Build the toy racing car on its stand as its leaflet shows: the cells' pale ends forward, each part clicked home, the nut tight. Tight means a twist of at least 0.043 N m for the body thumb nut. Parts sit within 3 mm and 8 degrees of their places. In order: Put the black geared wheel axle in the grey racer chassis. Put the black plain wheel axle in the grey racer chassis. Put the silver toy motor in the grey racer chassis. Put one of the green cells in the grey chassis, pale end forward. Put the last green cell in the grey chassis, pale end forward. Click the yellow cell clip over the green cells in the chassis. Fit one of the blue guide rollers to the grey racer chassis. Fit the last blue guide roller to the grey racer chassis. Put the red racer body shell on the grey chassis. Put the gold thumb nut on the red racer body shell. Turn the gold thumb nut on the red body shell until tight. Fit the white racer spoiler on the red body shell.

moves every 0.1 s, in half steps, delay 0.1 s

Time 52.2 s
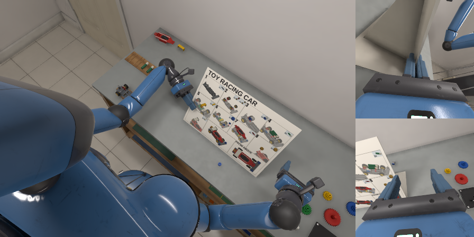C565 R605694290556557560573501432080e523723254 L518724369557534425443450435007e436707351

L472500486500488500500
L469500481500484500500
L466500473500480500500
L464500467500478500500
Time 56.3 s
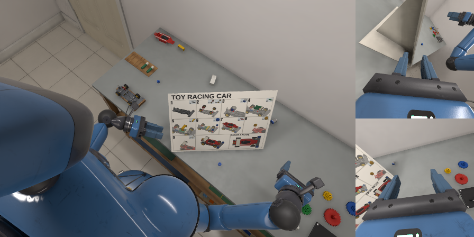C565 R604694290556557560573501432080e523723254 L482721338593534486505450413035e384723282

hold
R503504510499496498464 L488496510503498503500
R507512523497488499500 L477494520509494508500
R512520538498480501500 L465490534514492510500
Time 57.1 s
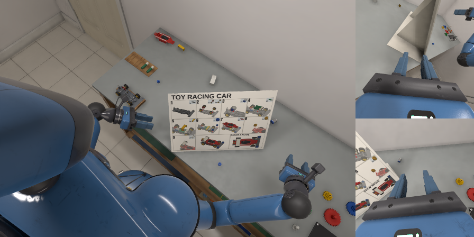C565 R609701304541559569587499450044e526722257 L469718350589545500518465408035e390724281

R519538574498464501500 L429492579515488514500
R519538574496464501500 L425490576512486513500
R521538573496464499500 L422488573513486515500
R519538574496462499500 L419486568513484515500
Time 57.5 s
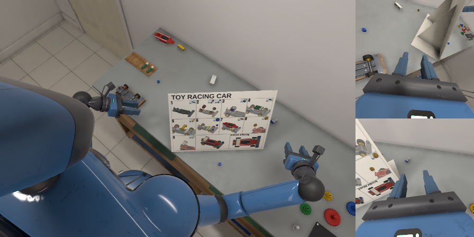C565 R613710320520561576597498476044e534718262 L453716367584553514530477407035e398726289

R517538572496464499500 L415486563512482513500
R515538573496464499500 L411484557512482511500
R512540572496464499500 L410484554512480511500
R508540571496464501500 L407486552512478511500
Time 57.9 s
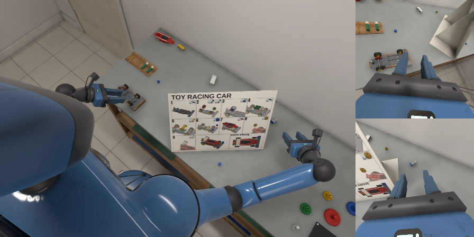C565 R617717334501563577600498501044e545711269 L437713378577558527541488410035e400727299

R501540571496464501500 L407488550511480509500
R493540571496464499500 L407492552510484505500
R488538569494466500500 L412496553507486502500
R485534557494470500500 L425500547504488501500
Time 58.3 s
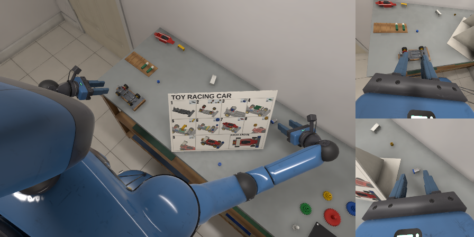C565 R617728352477566572595499532044e556700278 L414711391568559544555498417035e399728308

R483526545496476499500 L441502538504492501500
R488518529497486499500 L461502523504496501500
R493510517499492498500 L477500514
R496506508499496498500 L487498506502498499500
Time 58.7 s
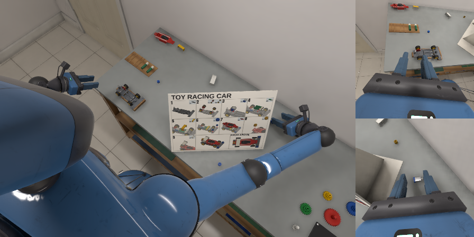C565 R614733361466568565589500546044e562688287 L403711398566557548559500419035e395727314

hold
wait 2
R500500500
L500500500
hold
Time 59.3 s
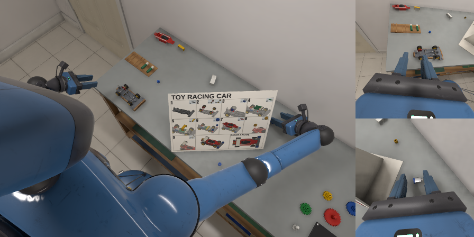C565 R613734362466568565588500547044e562687288 L402711399566557549560500420035e394727315

hold
R499508504500498500500
R499520509500496500500
R497524511
R497522511500498500500
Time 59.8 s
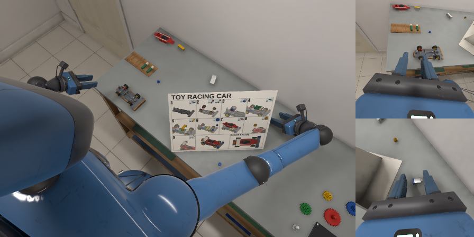C565 R613737363465568564587500549044e563685289 L402711399566557549560500420035e394727315

R497518505
R500510500
R500508500
R500504500
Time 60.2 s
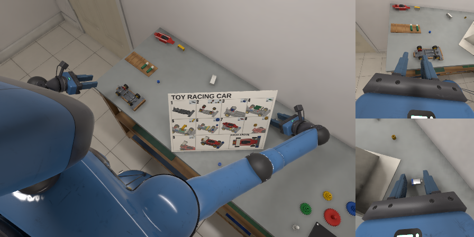C565 R613740364464568564587500549044e565682291 L402711399566557549560500420035e394727315

R500502500
R500502500
hold
hold
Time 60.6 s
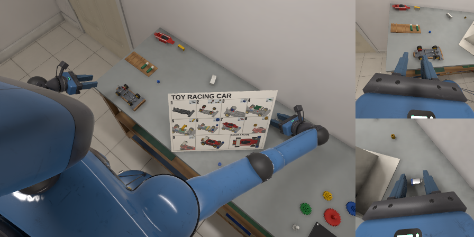C565 R613741364464568564587500549044e565681291 L402711399566557549560500420035e394727315

hold
R500500500500500500460
R500500500500500500460
R500498500500500500460
R499498498500500500464
hold
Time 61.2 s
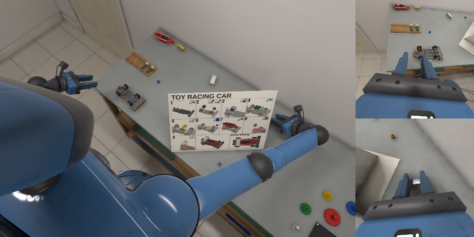C565 R613741365464568564587500549028e565681291 L402711399566557549560500420035e394727315

R500500500
hold
hold
hold
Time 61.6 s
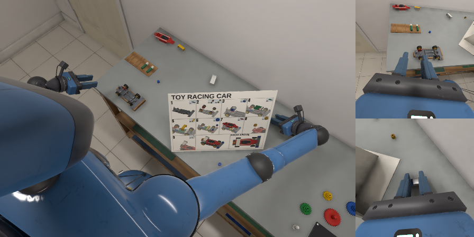C565 R613741364464568564587500549023e565681291 L402711399566557549560500420035e394727315

hold
R500488500
R500474500
R501456502498498501500
R499440504497496503500
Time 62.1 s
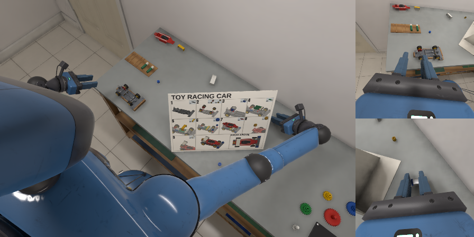C565 R613737364464568564587500549023e564683291 L402711399566557549560500420035e394727315

R504418511497496503500
R505402515499496503500
R506396519498496501500
R507398523497496499500
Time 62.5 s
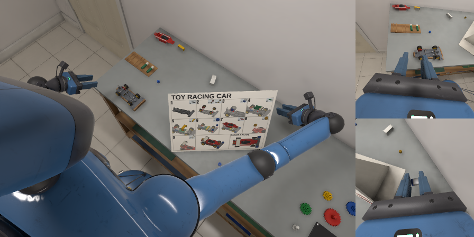C565 R614719367461569561586502552023e566678293 L402711399566557549560500420035e394727315

R503398529497498497500
R496400533497500497500
R484402536497500497500
R475408539496500495500
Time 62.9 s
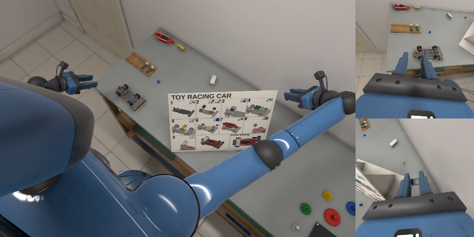C565 R614696374462571559585502552023e568668298 L402711399566557549560500420035e394727315

R459418544498502494500
R444428547498502494500
R429444548498502494500
R418458547499504492500
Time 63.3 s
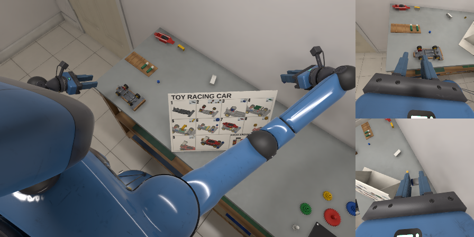C565 R604679384467574558586499551023e565666305 L402711399566557549560500420035e394727315

R408476542500504494500
R405488536502504493500
R401498531503502495500
R399506526503502495500
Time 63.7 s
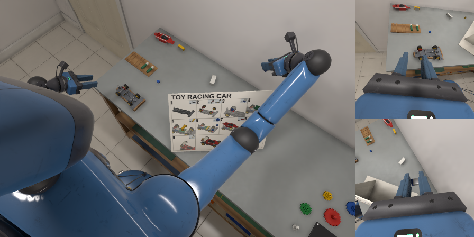C565 R584675393473576559587493548023e554675311 L402711399566557549560500420035e394727315

R398510522503502495500
R397512518505502494500
R397514514503502495500
R399516511503502495500
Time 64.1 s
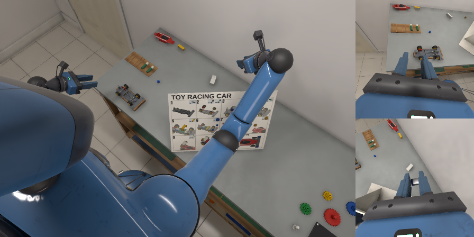C565 R561677397478575562588488546023e541687314 L402711399566557549560500420035e394727315

R396516510
R396516508501500496500
R397516507500500494500
R397516507
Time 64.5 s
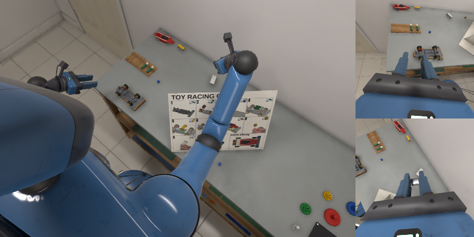C565 R538681399481576563588484545023e527696315 L402711399566557549560500420035e394727315

R397516505499500496500
R396516503499500496500
R396518503499500496500
R396520502
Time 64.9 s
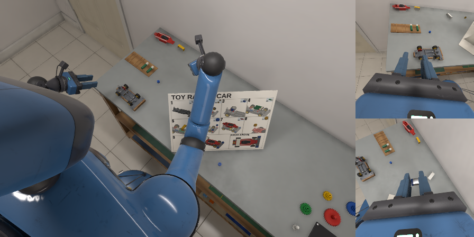C565 R515685401484576562587482545023e513701316 L402711399566557549560500420035e394727315

R396520502499498498500
R397522499497496499500
R397526499497494499500
R397528499498494501500
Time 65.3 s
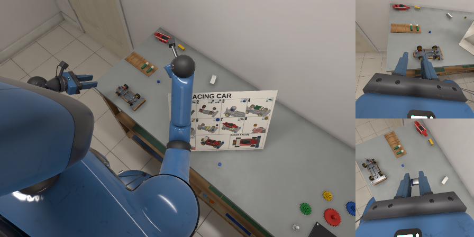C565 R495689401484577561587481546023e500705314 L402711399566557549560500420035e394727315

R398530496499492503500
R398534496499490503500
R399538498499488504500
R401544500499486504500
